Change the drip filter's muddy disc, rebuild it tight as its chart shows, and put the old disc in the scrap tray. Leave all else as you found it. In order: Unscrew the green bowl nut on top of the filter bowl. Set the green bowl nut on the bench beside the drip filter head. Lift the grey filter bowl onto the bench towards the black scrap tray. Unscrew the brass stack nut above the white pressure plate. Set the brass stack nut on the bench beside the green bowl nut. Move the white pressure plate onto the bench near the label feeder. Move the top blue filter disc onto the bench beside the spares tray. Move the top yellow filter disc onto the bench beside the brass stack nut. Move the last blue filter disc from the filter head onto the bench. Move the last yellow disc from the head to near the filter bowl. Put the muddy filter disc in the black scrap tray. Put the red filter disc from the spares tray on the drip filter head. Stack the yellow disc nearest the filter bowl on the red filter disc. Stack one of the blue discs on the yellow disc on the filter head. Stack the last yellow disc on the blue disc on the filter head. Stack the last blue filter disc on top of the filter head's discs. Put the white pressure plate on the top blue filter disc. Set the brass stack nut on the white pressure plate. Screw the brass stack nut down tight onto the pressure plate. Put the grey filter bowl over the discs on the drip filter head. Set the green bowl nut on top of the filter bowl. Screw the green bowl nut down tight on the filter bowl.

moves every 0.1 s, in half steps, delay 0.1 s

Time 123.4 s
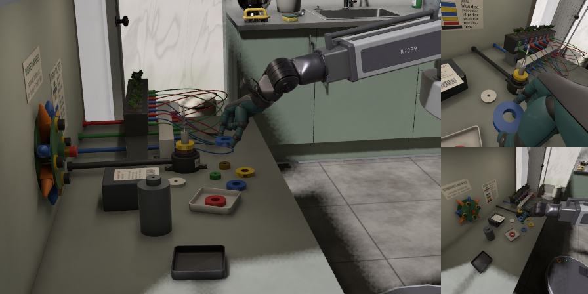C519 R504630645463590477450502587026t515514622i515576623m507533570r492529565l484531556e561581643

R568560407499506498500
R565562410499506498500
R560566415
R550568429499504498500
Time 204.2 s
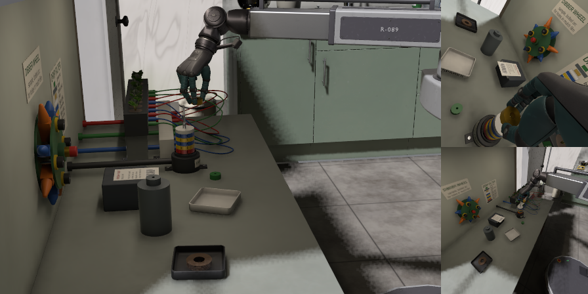C519 R479611686500600501436500423024t515526622i524565623m505566623r492528565l483531557e518561705

R468506502500498500500
R485518501
R496522500
R500514500
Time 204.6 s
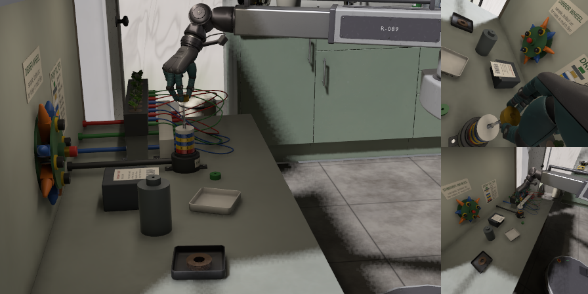C519 R472610687500600500438500421024t515526622i524565623m505566623r492528565l483531557e510561706

hold
hold
R500502500
R501504502
R501508502
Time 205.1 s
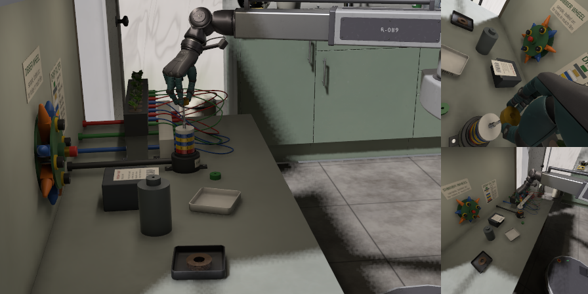C519 R472612687500600500438500422024t515526622i524565623m505566623r492528565l483531557e510563706

R500512500
R500522500
R500530500500494500500
R500536500500468500500
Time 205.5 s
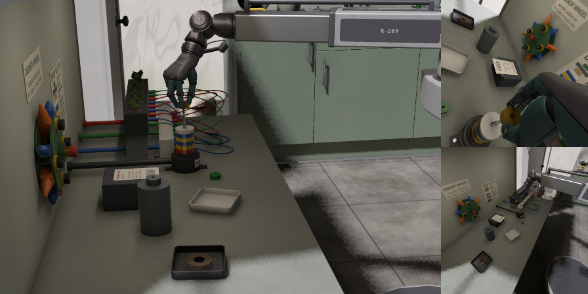C519 R472615687500600500438500422024t515526622i524565623m505566623r492528565l483531557e511565706

R500538500500438500500
R498534501500424500500
R498526501500424500500
R498518501499438498500
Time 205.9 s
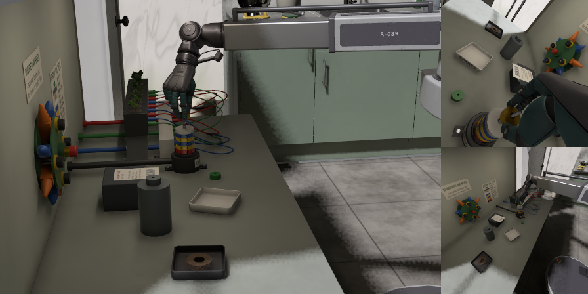C519 R472623687499600500472500404024t515526622i524565623m505566623r492528565l483531557e501572709

R500514500499456498500
R500510500500476500500
R500510500500492500500
R500506500
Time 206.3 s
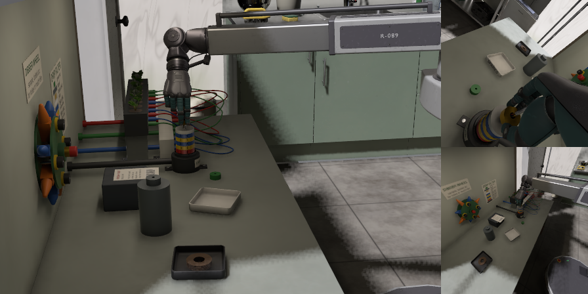C519 R472627687499600500507500400024t515526622i524565623m505566623r492528565l483531557e491576710

R498506501
R498504501
R500504500
hold
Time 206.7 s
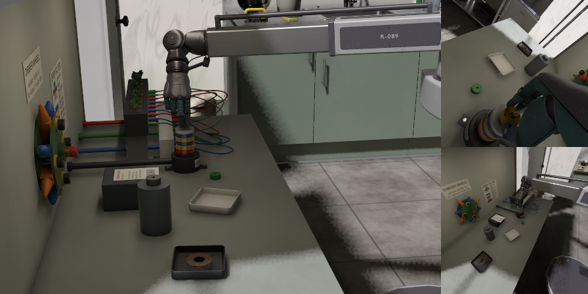C519 R472628687500600500507500400024t515526622i524565623m505566623r492528565l483531557e491577710

hold
R499500503502522499500
R499500503502546499500
R500500500500574500500
